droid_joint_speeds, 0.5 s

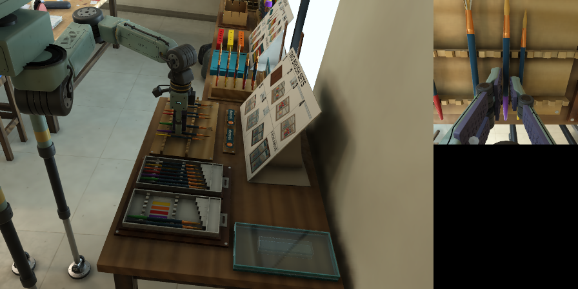R joints -96 98 85 129 -100 -89 -33, 544 190 844, 0 -1 -100, 1 -100 1, 11. Torso joints 619. Base. Camera 661 -756 1517, 1 79 -61, 99 6 10

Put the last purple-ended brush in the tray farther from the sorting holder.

[0.00, -0.01, 0.02, 0.01, 0.03, 0.01, -0.01, 0.91, -0.001, 0.000, 0.000, 0.000]
